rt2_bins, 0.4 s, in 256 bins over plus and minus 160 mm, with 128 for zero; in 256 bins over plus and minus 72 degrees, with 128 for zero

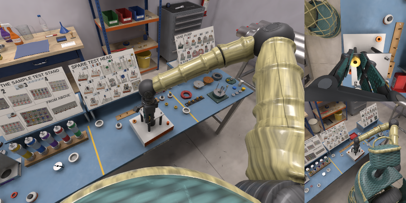R 593 -138 209, 0 0 -100, 100 0 0, 21. Head -16 48. Camera 126 -22 884, 64 -19 -74, -28 -96 0

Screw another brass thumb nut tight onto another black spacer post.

0 128 128 128 128 128 48 226 128 128
